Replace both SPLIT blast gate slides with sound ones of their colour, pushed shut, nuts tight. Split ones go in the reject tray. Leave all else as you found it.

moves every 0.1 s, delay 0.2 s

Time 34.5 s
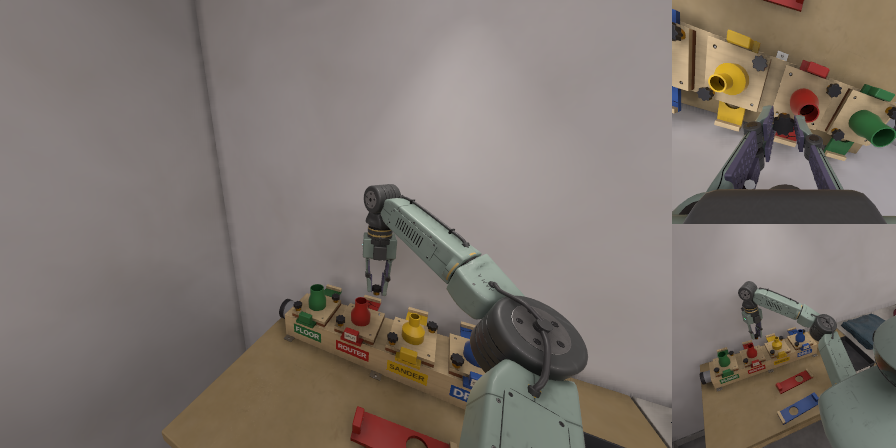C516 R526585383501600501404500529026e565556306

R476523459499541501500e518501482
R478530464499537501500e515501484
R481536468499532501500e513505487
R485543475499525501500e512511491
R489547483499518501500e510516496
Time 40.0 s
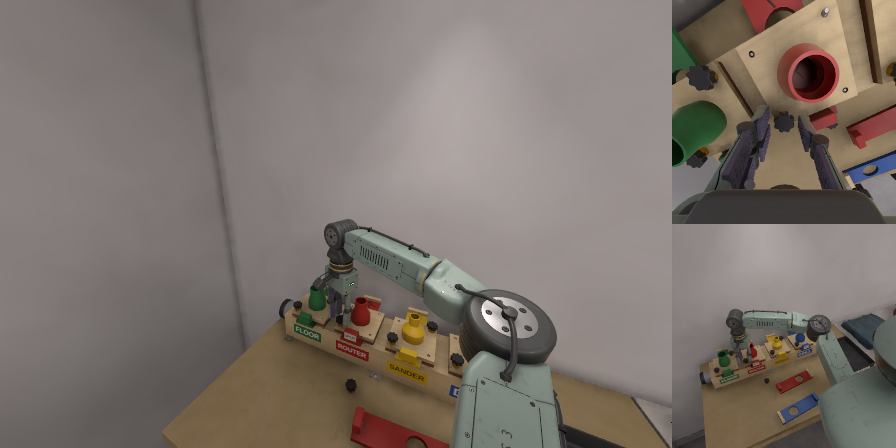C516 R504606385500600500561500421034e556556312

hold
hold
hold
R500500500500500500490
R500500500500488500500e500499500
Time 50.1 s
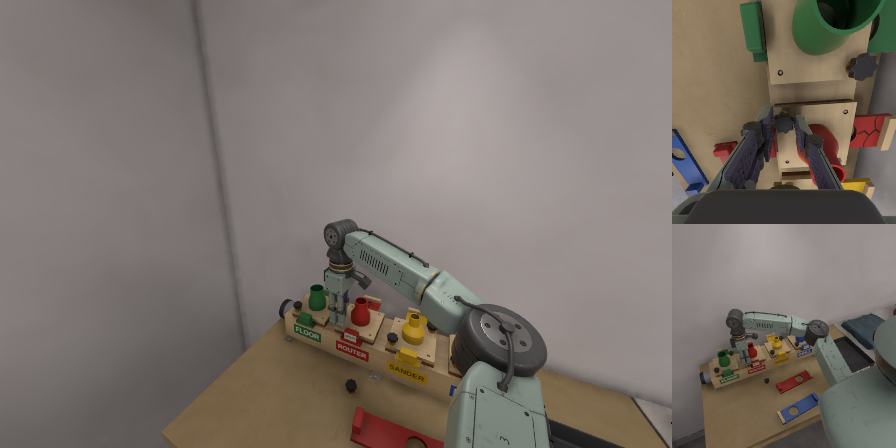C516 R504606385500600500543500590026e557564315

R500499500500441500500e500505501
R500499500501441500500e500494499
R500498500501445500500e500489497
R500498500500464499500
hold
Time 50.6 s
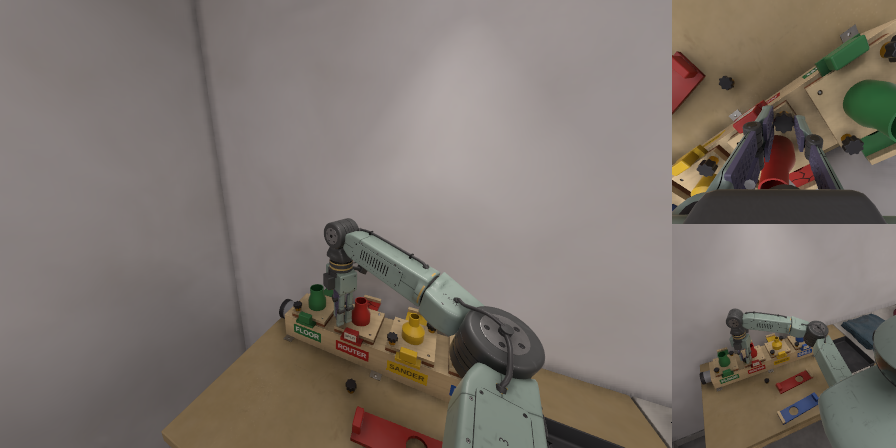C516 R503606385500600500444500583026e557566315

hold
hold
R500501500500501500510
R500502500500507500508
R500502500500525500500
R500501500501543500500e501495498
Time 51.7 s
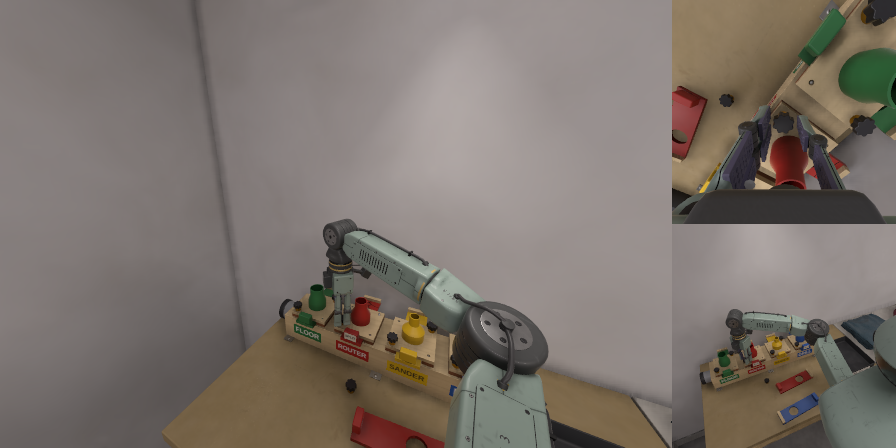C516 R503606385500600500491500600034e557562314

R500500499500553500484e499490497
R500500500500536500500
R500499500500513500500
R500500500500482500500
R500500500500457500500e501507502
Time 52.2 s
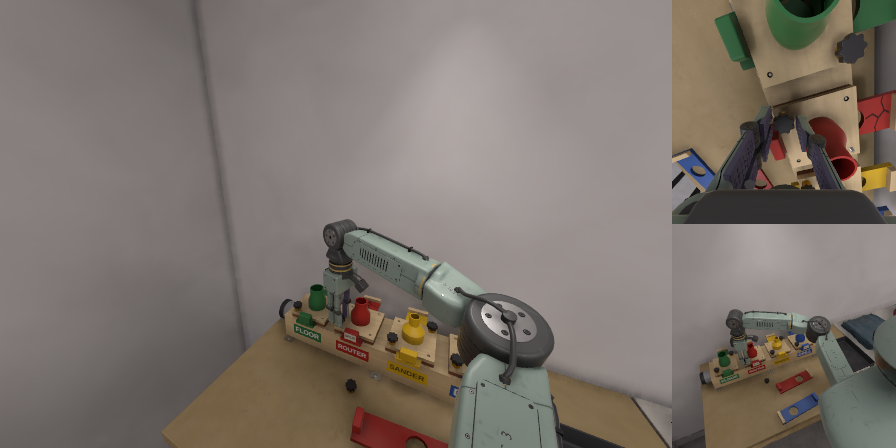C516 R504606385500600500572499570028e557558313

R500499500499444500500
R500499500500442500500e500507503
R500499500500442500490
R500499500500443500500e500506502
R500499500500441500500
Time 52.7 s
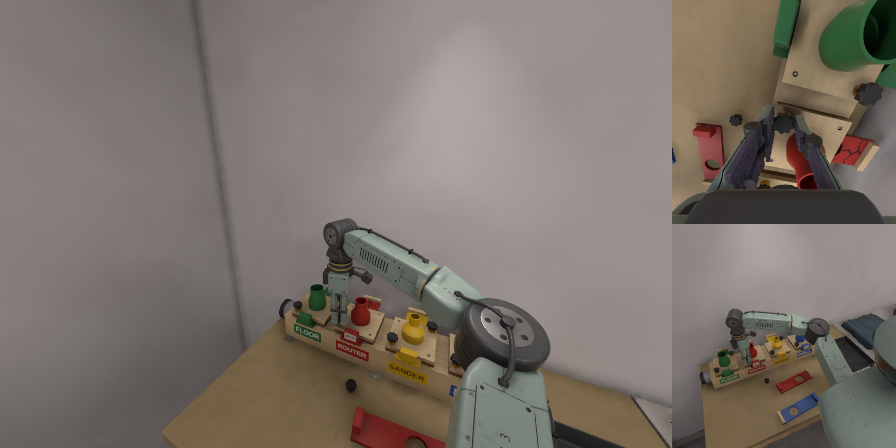C516 R504606385500600500512500599025e557561314

R500499500500445500500e500505502
R500500500500463500500
hold
R500500500500498500500
hold
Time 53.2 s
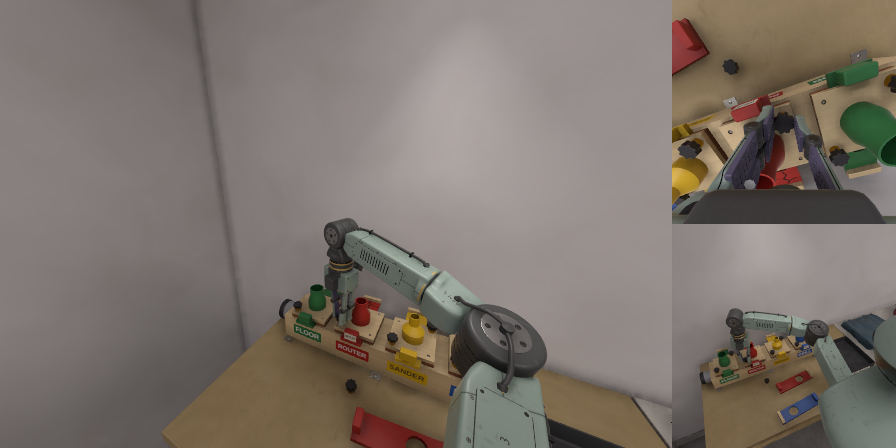C516 R504606385500600500429500570025e557564315

hold
R500491499
R499483497500502500500
R496481489500509500500
R493488480500516500500
R491504471500523500500e513495489
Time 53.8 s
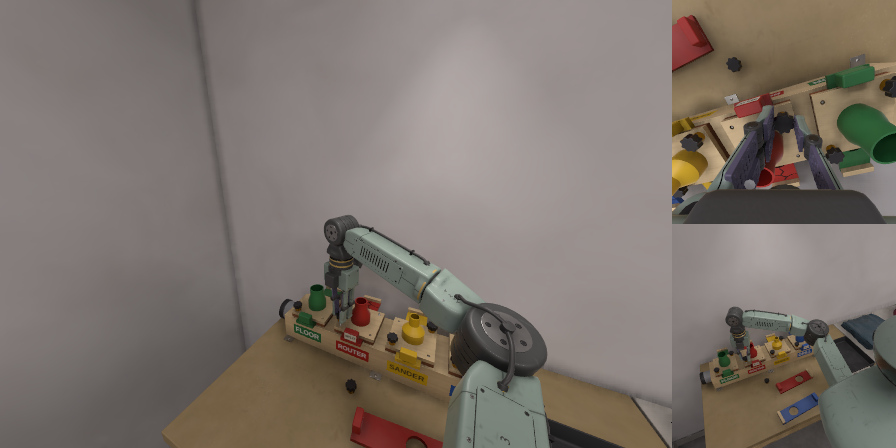C516 R503601384500600500429500570025e557562314

R490521468499527500500e517500487
R489533467499527500500
R490537471499524500500
R492541477500519501500
R494544483500514501500e510516496
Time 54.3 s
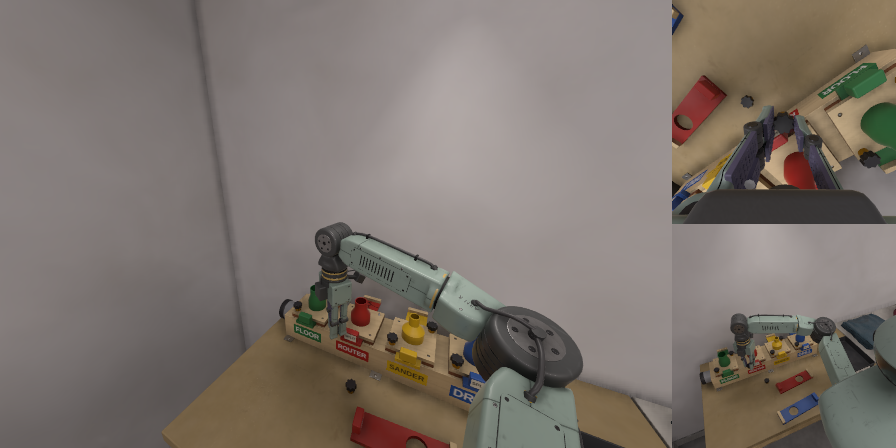C516 R499607371500600501460500592025e563562310

R496543489499509500500e507515498
R498538494499505500500e504514500
R499527497e503514501
R500516499e502508500
R500506500e501503500
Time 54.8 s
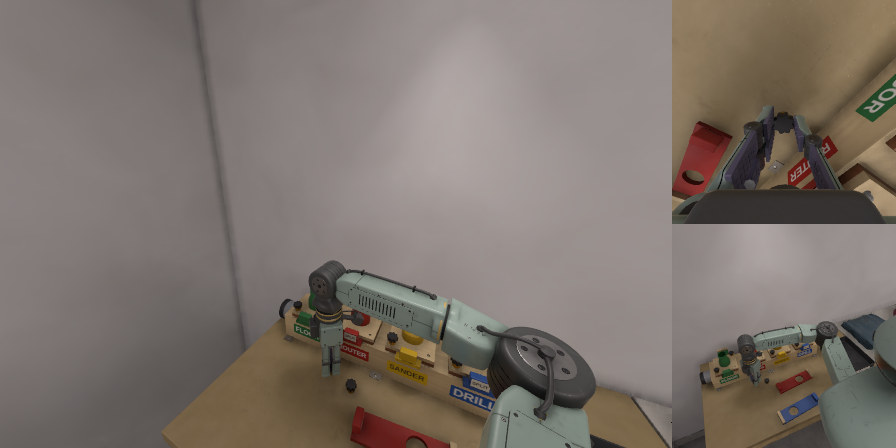C516 R496628363500600500482500598025e567570308

R500502500
hold
hold
R500500500500501500513
R500499500500501500540
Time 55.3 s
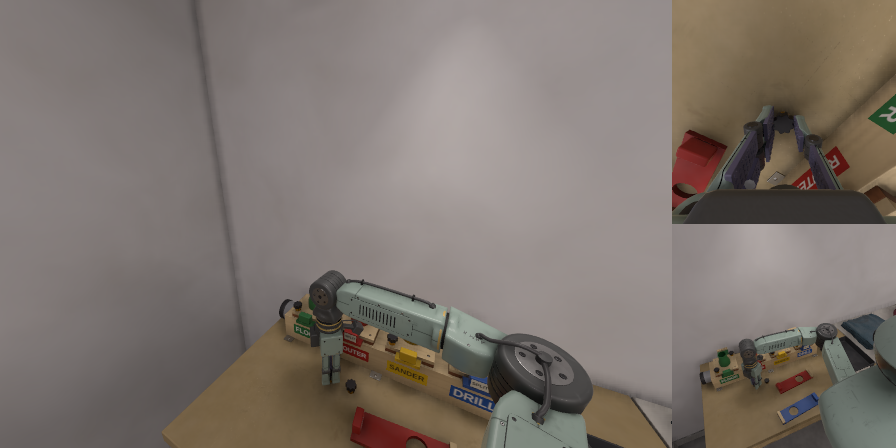C516 R496632363500600500482500598025e568572308

R500491500500500500540
R500479500500500500540
R500465501500500500537
R501454502500501500500e496477497
R504450504500503500500e494474497
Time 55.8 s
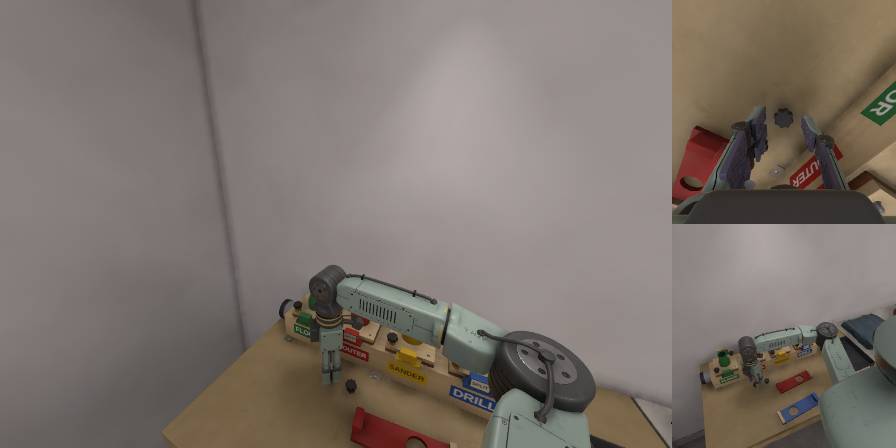C516 R496626363500600500483500599050e568571308

R507449508500506500500e493474497
R512454514500509500500e492478498
R516457519500513500500e491479499
R521461525500517500500e490481500
R524466530500520500500e487483503
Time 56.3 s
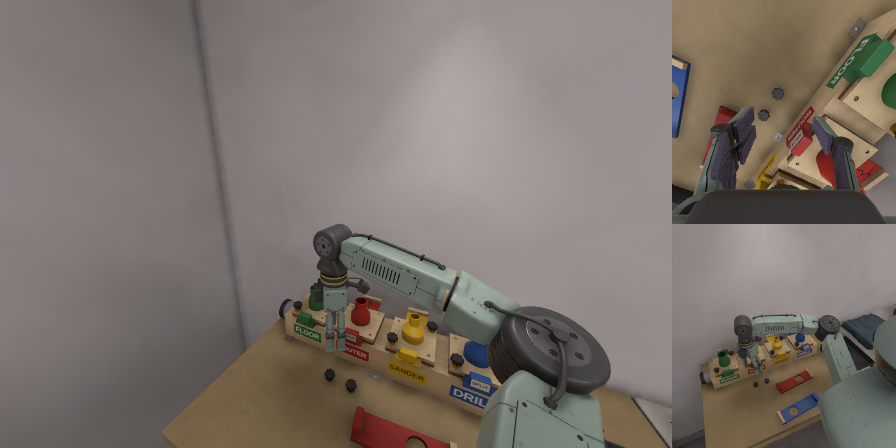C516 R500602367500600500492500600074e565559306

R527474533500522499500e486487505
R530480536500523499500e484490507
R528491534501522499500
R525505530501520500500
R517525521501514500500
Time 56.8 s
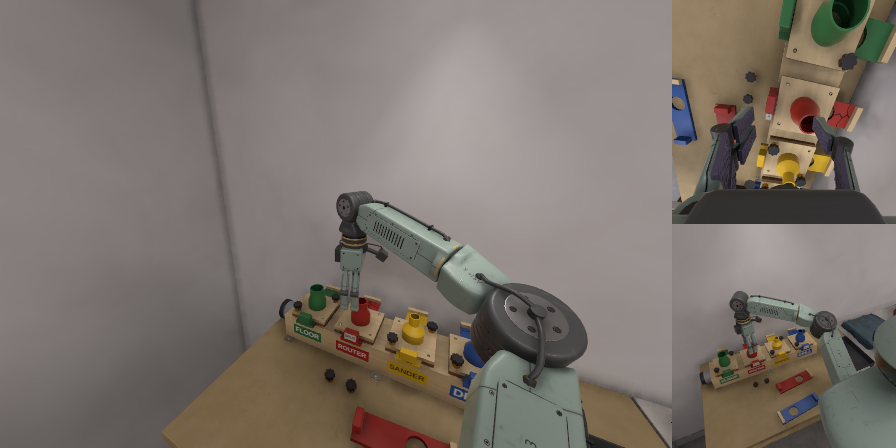C516 R513587383500600499529501596074e558551308

R508542510500506499500e508517502
R502548503500502499500
R501543501
R500531500
R500518500501499500479
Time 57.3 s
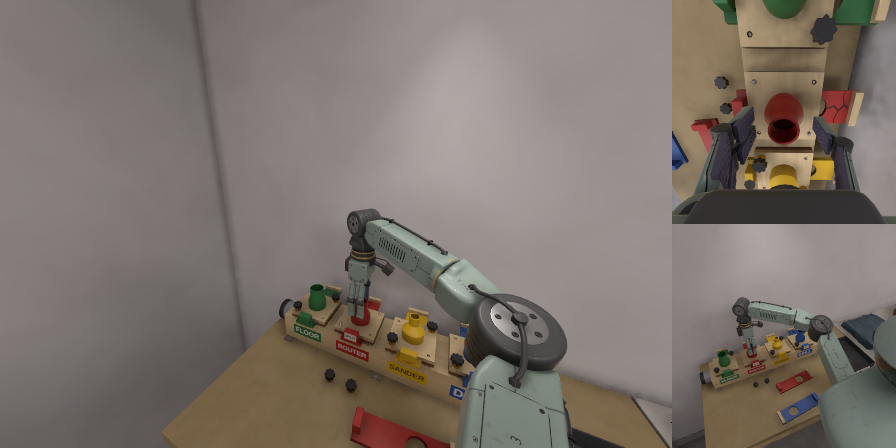C516 R519602390500600500545500589074e558557311

R499507500
R500502500500500500500
hold
hold
hold
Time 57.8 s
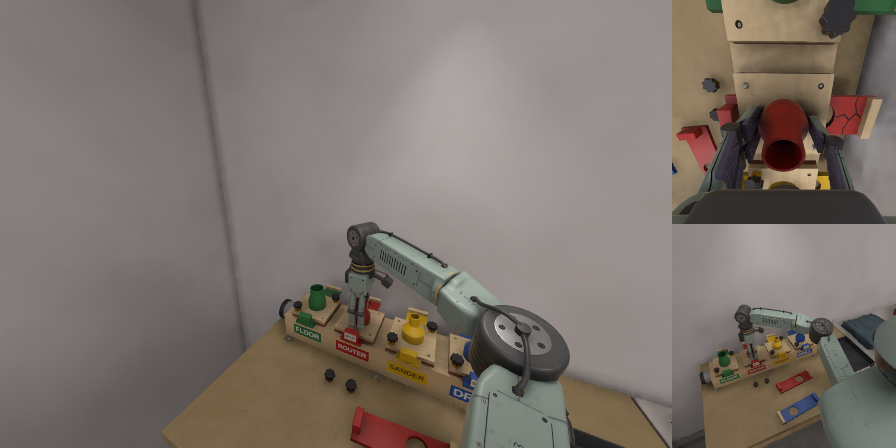C516 R519609390500600500545500589057e561562311

hold
R500500500500500500496
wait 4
R500497500
R500492500
R500482500e496489499
R499472499e494484498
R498461496e493480496
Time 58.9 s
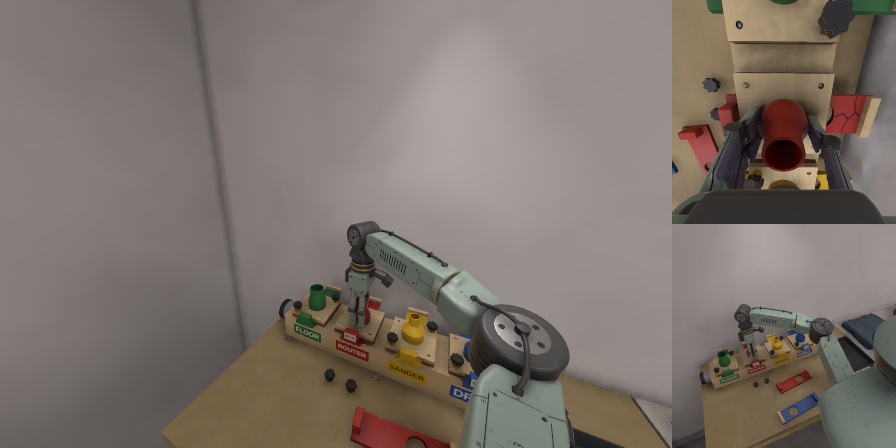C516 R519608390500600500545500589056e561562311

R495458491e494480495
R490465479e502482489
R484480467e511487484
R478493458e516491482
R474501456e515494483
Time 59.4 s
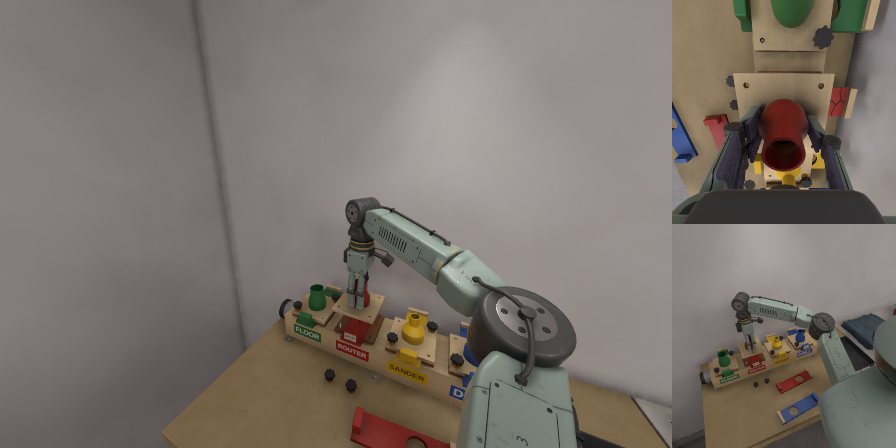C516 R516590384500600501545499589056e560551307

R470507458e511497488
R466513463e505499495
R462520472e498502503
R460526482e492506511
R460531494e486510518
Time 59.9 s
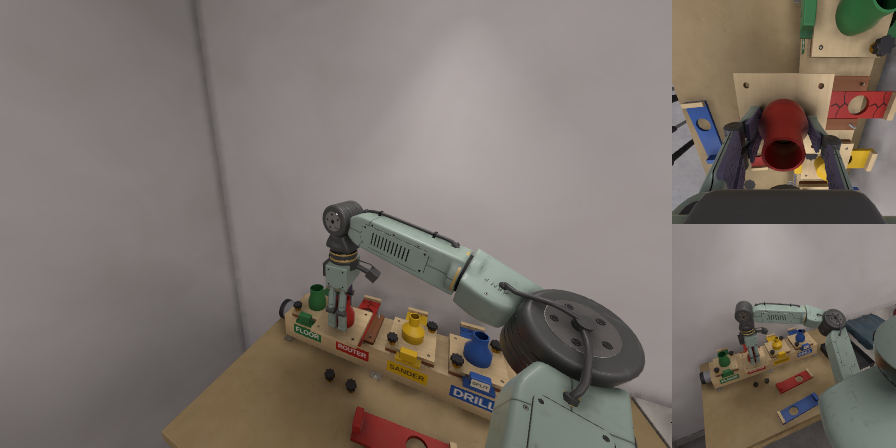C516 R503592366501600501545499589056e564549302

R459534502e480512523
R462534509e477514524
R464535514e475515524
R467536516e475517523
R469539515e477519521
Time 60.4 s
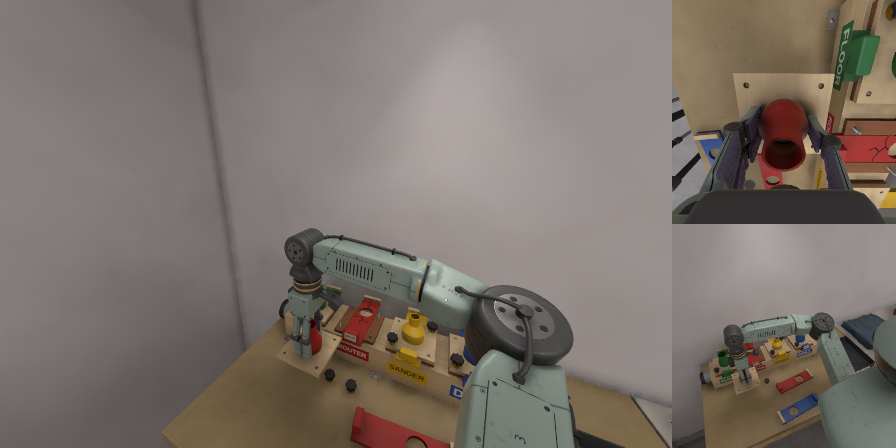C516 R481609364501600500545500589056e553555314

R478540511e484521516
R487539506e492519510
R495529503e498514505
R499517501e501509502
R500507500e502503500
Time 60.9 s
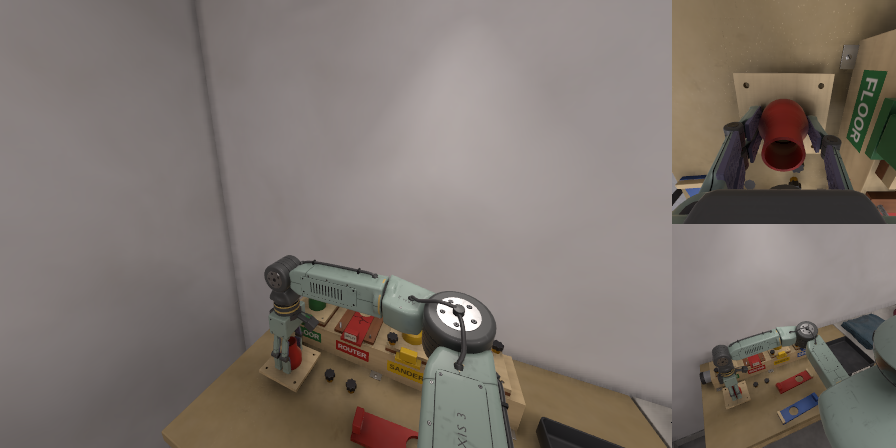C516 R469629369501600500545500589056e546564321

R501502500
hold
hold
hold
R500500500500500500516
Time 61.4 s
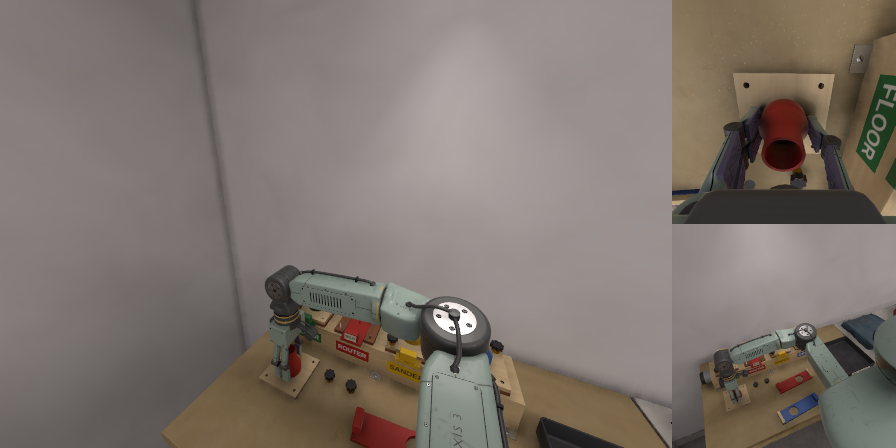C516 R469632369500600500545500589056e546566322

hold
hold
hold
hold
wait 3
R500498500
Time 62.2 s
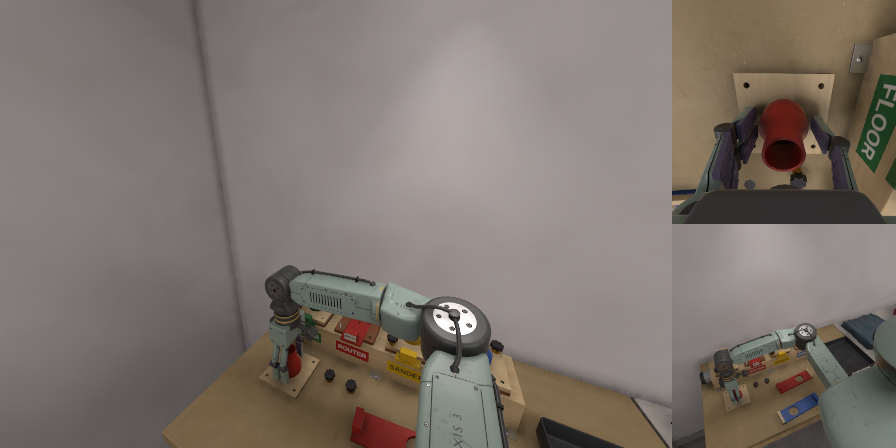C516 R469632369500600500545500589072e546566322

R500490500
R500480500
R500467500
R500456500e498479494
R502449500e497474492
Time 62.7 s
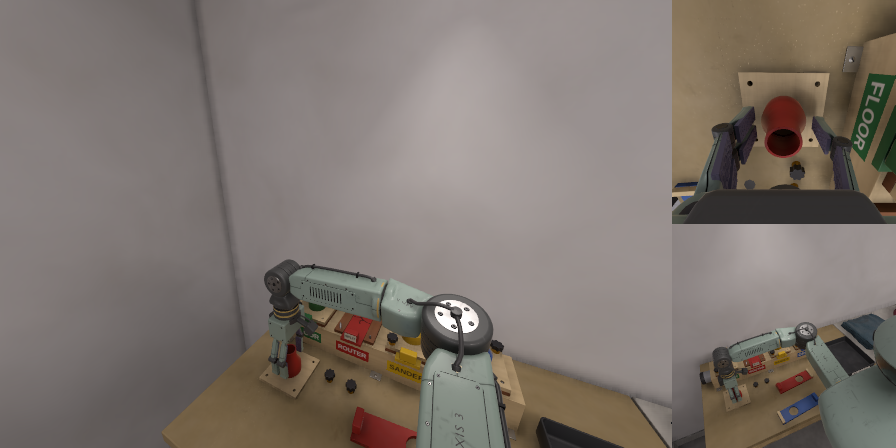C516 R469627369500600500545500589072e546564321

R506449501500500500500e498475491
R513454502e503481490
R522459503500500500466e508484489
R533469504e516489486
R542481505e522494485
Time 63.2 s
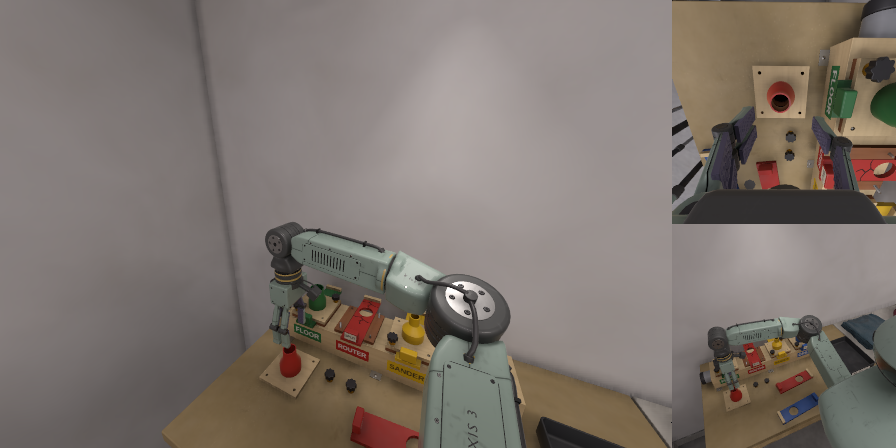C516 R474600370500600501545500590072e546551316

R548494507e526501484
R548503507e526505485
R550509507e527508484
R549510506e525508485
R540510505e520508488
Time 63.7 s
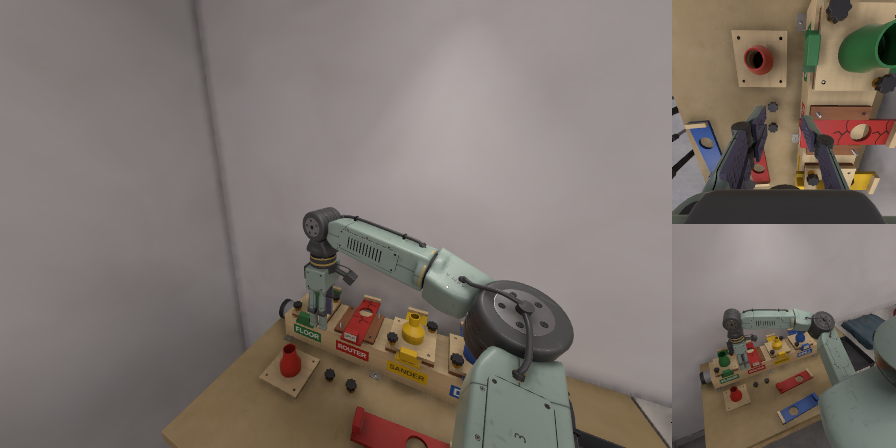C516 R495596373500600500544500590040e556551310

R530508504e514506491
R517505502
hold
R500500500
hold
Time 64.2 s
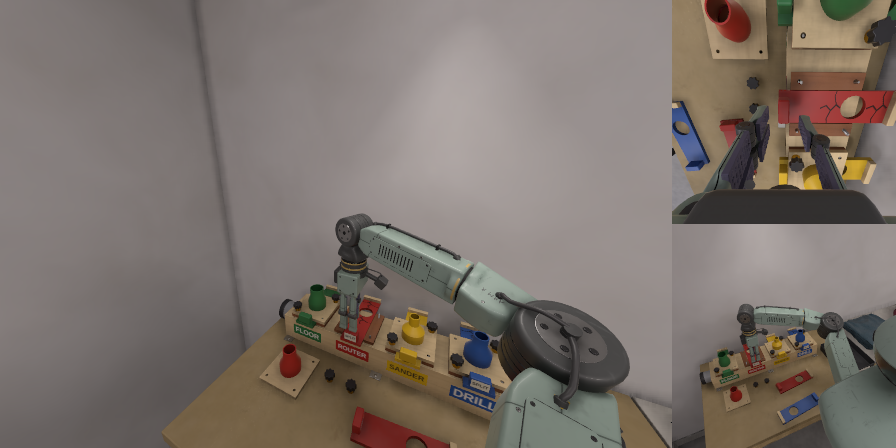C516 R511600374500600500544500590038e566555304

R500501500
R500507500
R499514501
R498522501
R498526501e503510502
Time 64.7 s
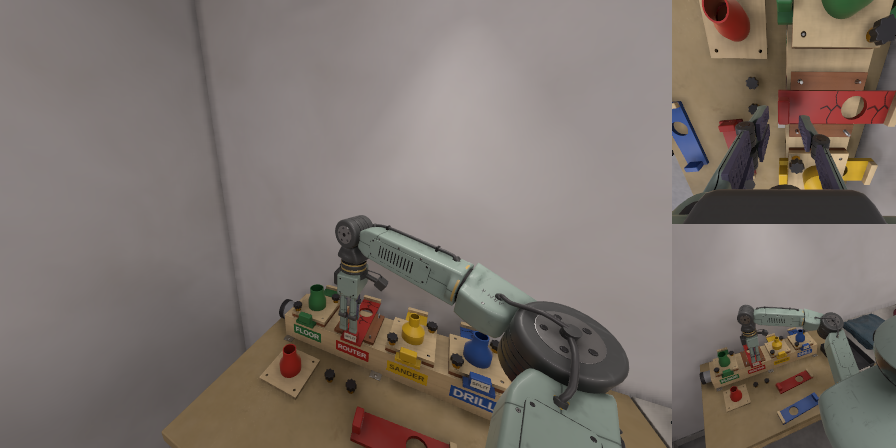C516 R511602375500600500545500590038e566555304

R499522500
R500515500
hold
R500502500
hold
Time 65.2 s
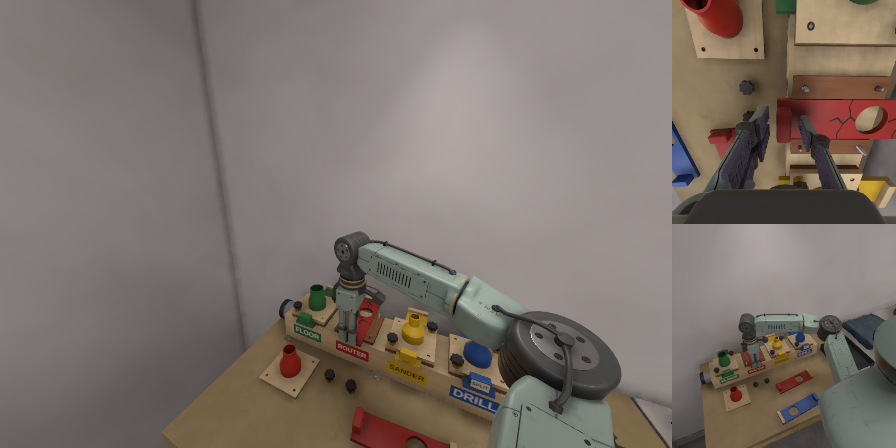C516 R510612375500600500544500590038e567560305

R500500500499500500473
hold
hold
hold
hold
hold
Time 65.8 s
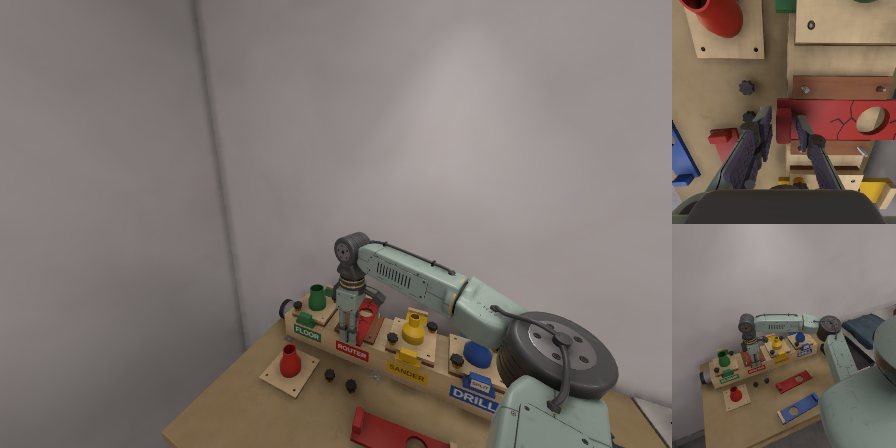C516 R510612375500600500545500590027e567560305

hold
R500500500500500500492
hold
hold
R500500500500500500504
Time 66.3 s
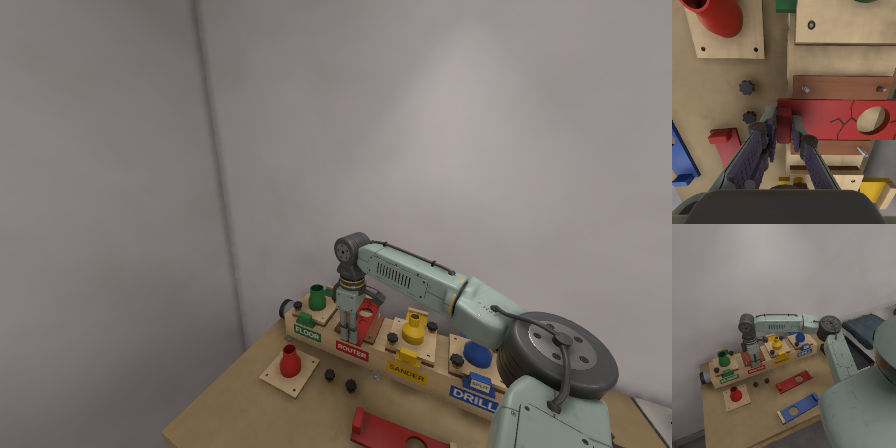C516 R510612375500600500545500590017e567560305

hold
hold
hold
hold
hold
hold
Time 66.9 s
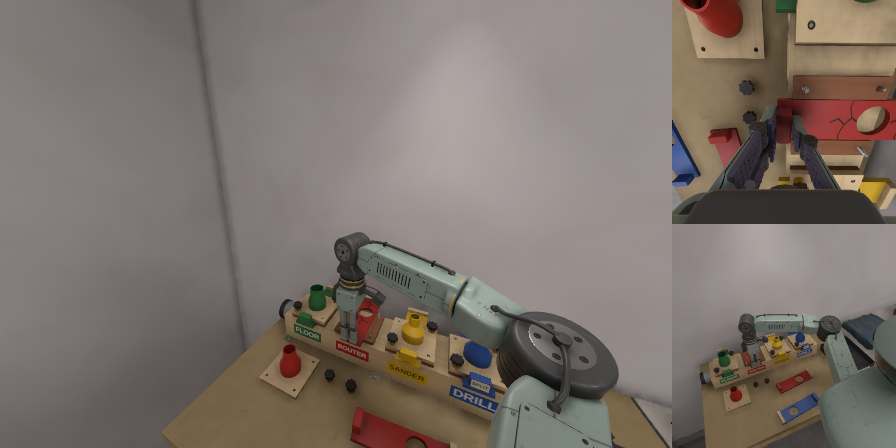C516 R510612375500600500545500590017e567560305

R500495500
R500488500
R500472500
R501458499501500500500e493479496
R504450496e494475493
R508451491e498476489
R519465479e511484480
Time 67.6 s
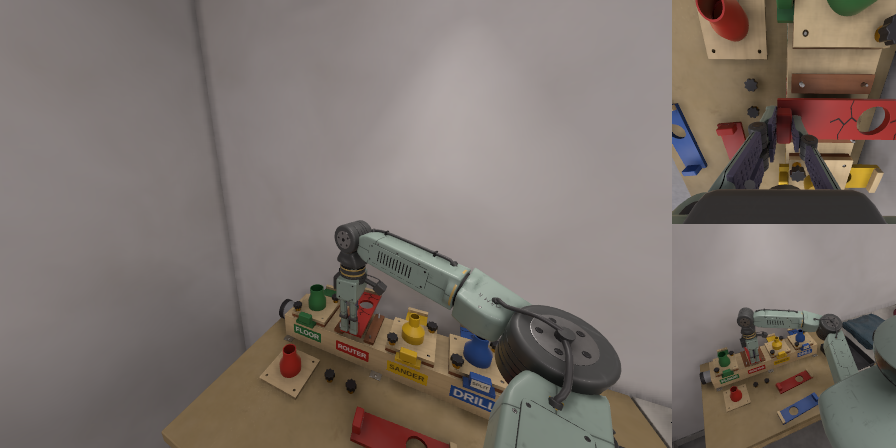C516 R511599374500600500545500590017e565553304

R529481468e524491468
R536493461e531498461
R538498458e532502458
R539500457e531505455
R539500457e528506454
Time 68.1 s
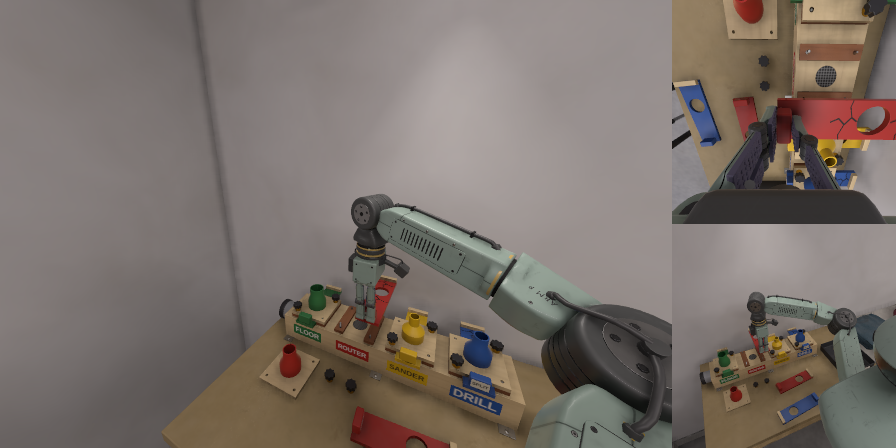C516 R521586363500600501545499590017e573548292

R539500457e525508453
R539500456e523509451
R538500457e519511452
R538500458e515509450
R539500457e509500442
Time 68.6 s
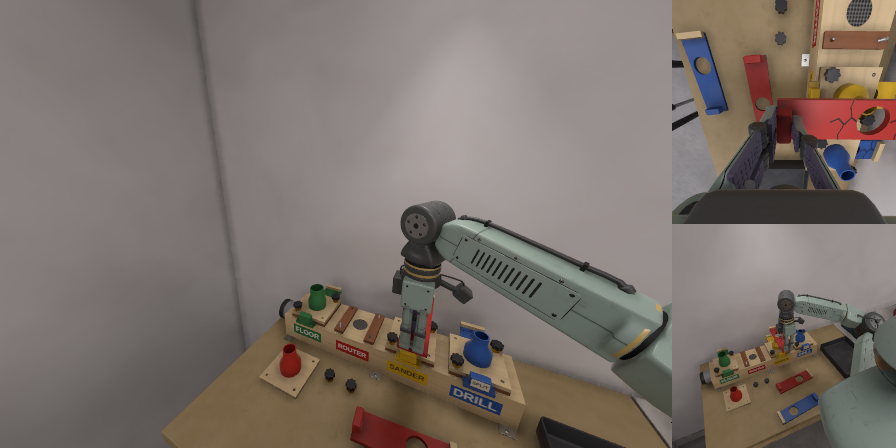C516 R541586340500600501545499590017e587552267

R539500457e505499442
R539500457e500498440
R539500457e496499442
R539499457e493501445
R538499458e488498447
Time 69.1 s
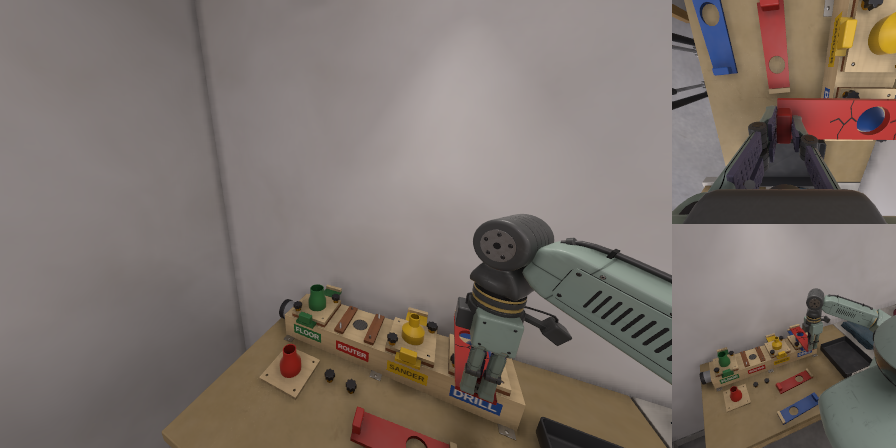C516 R561586318500600501544500590017e592554238

R539501458e487502450
R539502457e484501452
R538508458e483503454
R536515460e480501457
R530527467e482504464
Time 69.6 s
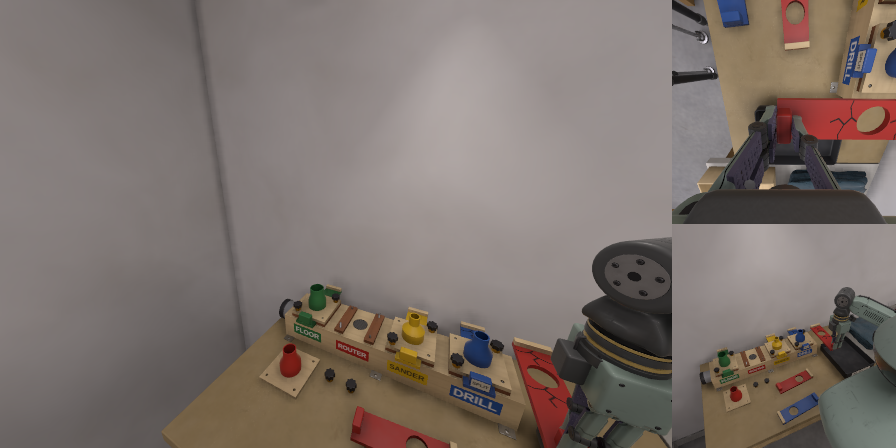C516 R582586294499600500545500590017e584555206

R525538473e488514471
R516547482e496524479
R510551489e499527484
R505545495
R501534498
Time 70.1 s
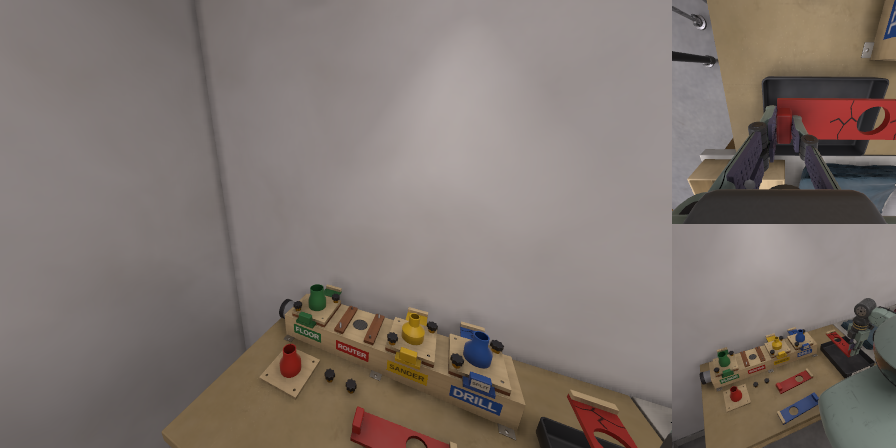C516 R595602280499600500545500589017e579561194

R500518500
R500506500
R500500500
hold
R500501500
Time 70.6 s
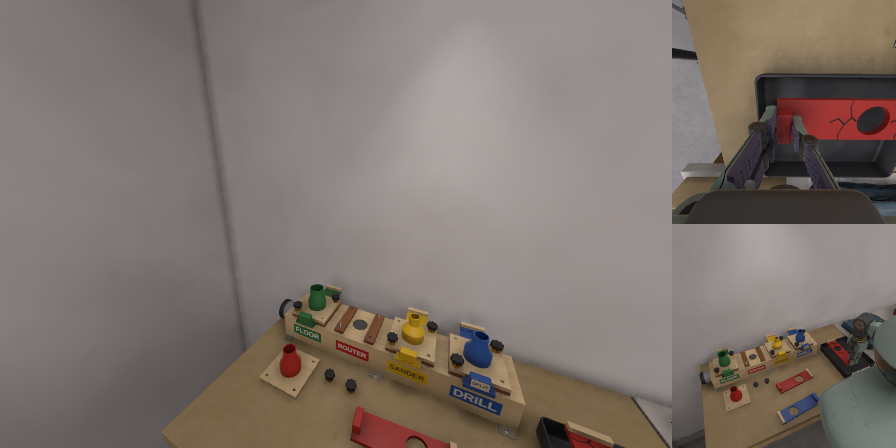C516 R596617279500600500545500590017e579569191

R500507500
R500515500
R500525500e501510499
R500531500e501512499
R500527500e500510497
R500516500e500508498
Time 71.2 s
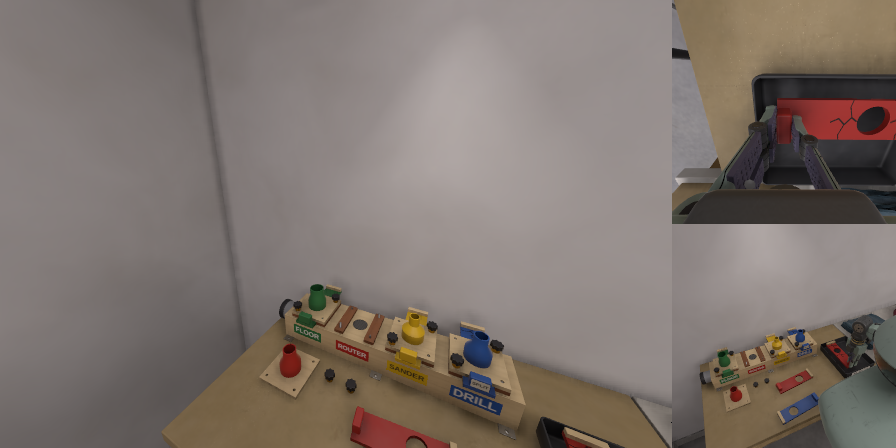C516 R596622279500600500545500589017e580571191

R500506500
R500502500
hold
hold
R500500500500500500511
hold
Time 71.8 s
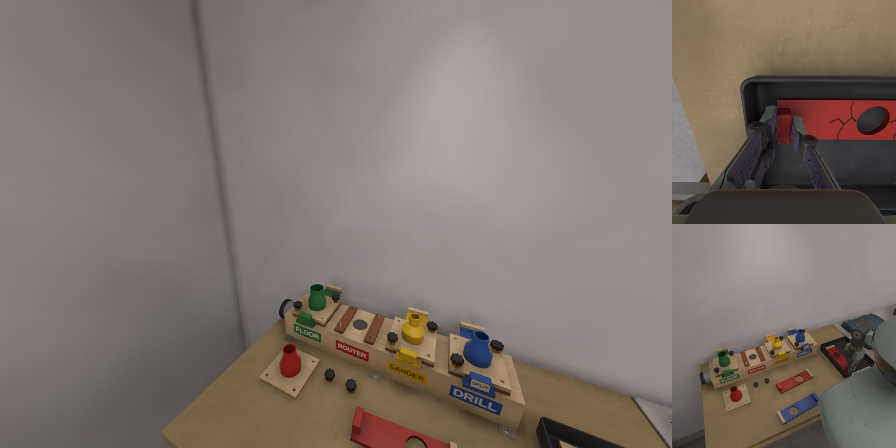C516 R596630279500600500545500589017e580575190

hold
hold
R500498500
R499490500
R499479500
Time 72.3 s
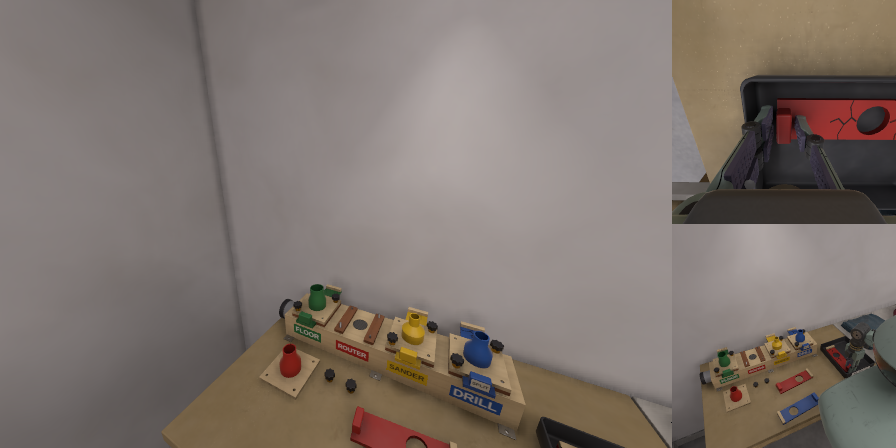C516 R596630279500600500545500589028e580575190

R497465502500502500500
R493456505500504500510e499475506
R485455510500508500500e499469510
R476461516500512500500e500469514
R467472522500516500500e502471519
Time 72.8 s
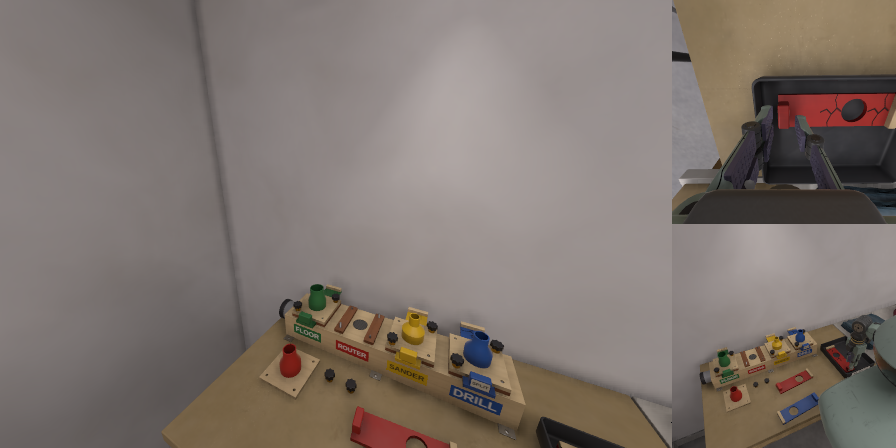C516 R594615280500600500548500588030e579565192

R461485526500519500500e504474523
R456496529500522501500e506476527
R455504530500522501500e513490532
R455509530500522501500e515495536
R456511529500522500500e518503540
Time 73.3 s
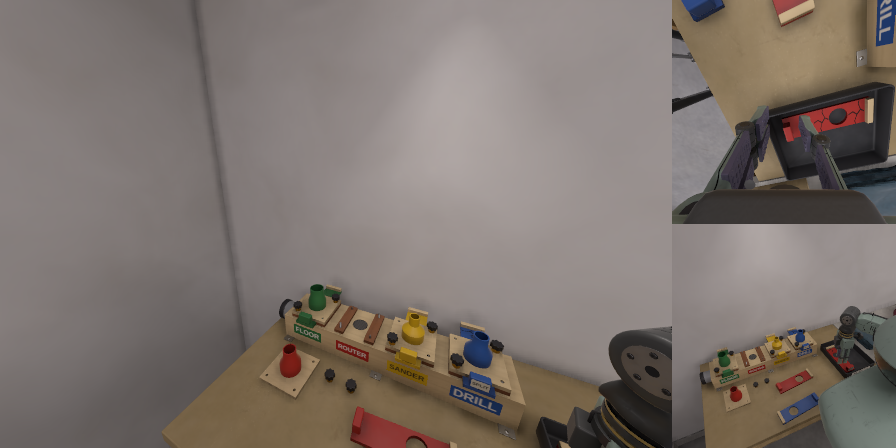C516 R578605291501600500570499571038e581554201

R457510529500522500500e518505545
R456510530501522501500e517508549
R456510530501522501500e515509552
R457510528501522501500e508503553
R456510529500523500500e507504557
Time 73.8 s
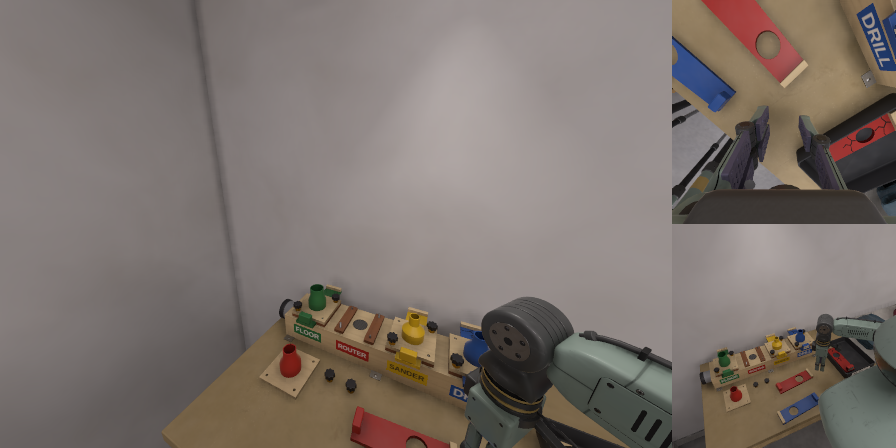C516 R555610306501600499592500539038e589554223

R456510529500523500500e501501558
R456510530501522500500e498506560
R456510530501522501500e493505559
R457510529501522501500e490510559
R457510528500522500500e485505557
